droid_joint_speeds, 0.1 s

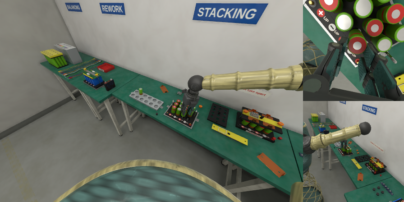R joints 118 43 55 122 -80 -68 57, 617 -150 103, 0 -1 -100, 24 -97 1, 31. Torso joints 593. Camera 131 13 644, 70 12 -70, 17 -99 0

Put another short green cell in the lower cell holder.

[-0.04, -0.04, -0.06, 0.00, -0.09, 0.05, 0.06, 0.80, 0.000]
